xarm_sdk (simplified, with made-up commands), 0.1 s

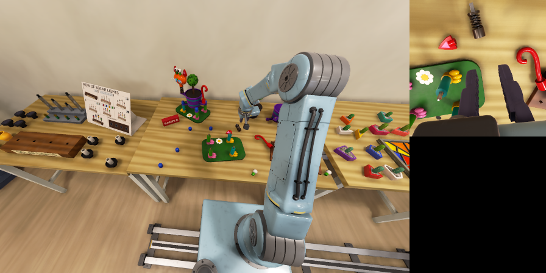R 605 31 139, 24 -6 -97, 24 -96 12, 24. Base. Camera 16 192 693, 63 6 -78, 10 -100 0
arm.set_servo_cartesian([605.0, 31.1, 138.8, 172.9, -12.8, 15.8])
arm.set_gripper_position(286)
base.move(0.0, 0.0, 0.0)

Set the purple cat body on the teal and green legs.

arm.set_servo_cartesian([624.9, -17.4, 140.9, 171.9, -10.4, 25.0])
base.move(0.0, -0.2, 0.0)
